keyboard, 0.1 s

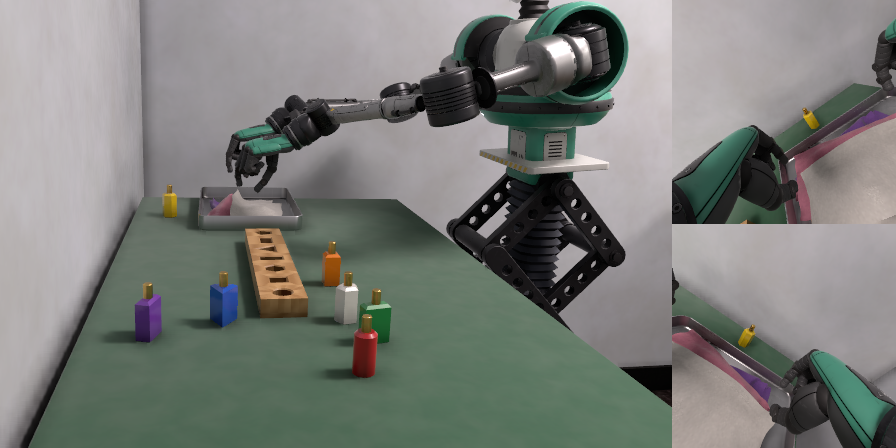R -235 278 1634, -25 96 -15, -94 -28 -21, 14, tips 16 26 124, 15 67 125, 7 44 74, -10 41 66, -21 39 60. L -181 272 1424, -30 95 4, 95 29 15, 14, tips 15 -26 124, 15 -67 125, 6 -43 74, -10 -40 66, -22 -39 60. Base. Camera 370, 1 24 97, 100 -5 0

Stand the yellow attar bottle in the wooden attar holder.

R> d1 r5 s1 q1 L> d8 r6 s7 e1
